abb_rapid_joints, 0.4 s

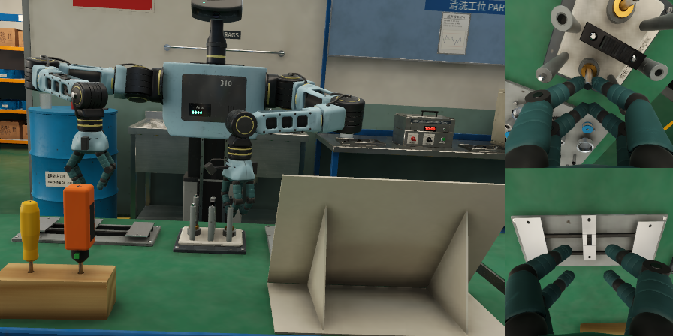R joints 109 76 -114 124 90 -82 -42, 388 -293 126, 0 0 -100, 0 100 0, 39, tips 18 -28 131, 19 27 131, -19 27 131, -19 -27 131. L joints 80 34 -91 108 -100 86 -80, 420 81 77, 0 0 -100, -90 -44 0, 5, tips 18 10 131, 19 -11 131, -19 -6 130, -19 6 130. Torso joints 741. Base. Camera 1563 62 415, -98 4 -19, 4 100 5
T_ROB_R: MoveAbsJ [108.6,75.9,-114.2,124.3,90.2,-82.2,-42.4], vmax, fine, tool0;
T_ROB_R: g_MoveTo 38.7;
T_ROB_R: Set_thumb [18.5,-27.6,130.7];
T_ROB_R: Set_index [18.6,27.3,130.8];
T_ROB_R: Set_middle [-18.6,27.1,130.7];
T_ROB_R: Set_ring [-18.6,-27.0,130.6];
T_ROB_L: MoveAbsJ [79.6,34.0,-91.3,107.9,-100.4,85.9,-79.8], vmax, fine, tool0;
T_ROB_L: g_MoveTo 5.0;
T_ROB_L: Set_thumb [18.5,9.7,131.1];
T_ROB_L: Set_index [18.6,-11.5,131.5];
T_ROB_L: Set_middle [-18.6,-6.0,129.8];
T_ROB_L: Set_ring [-18.6,6.0,129.8];
Set_torso [740.9];
Set_base [0.0,0.0,0.0];

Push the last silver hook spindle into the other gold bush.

T_ROB_R: g_MoveTo 39.2;
T_ROB_R: Set_thumb [18.5,-28.0,130.6];
T_ROB_R: Set_index [18.6,28.0,130.6];
T_ROB_R: Set_middle [-18.6,27.8,130.6];
T_ROB_L: MoveAbsJ [78.5,33.8,-92.1,107.5,-101.7,84.7,-79.8], vmax, fine, tool0;
T_ROB_L: g_MoveTo 0.0;
T_ROB_L: Set_thumb [18.5,3.0,128.6];
T_ROB_L: Set_index [18.6,0.4,126.3];
T_ROB_L: Set_middle [-18.6,1.0,126.4];
T_ROB_L: Set_ring [-18.6,-1.0,126.4];
Set_base [-0.1,-0.1,0.0];
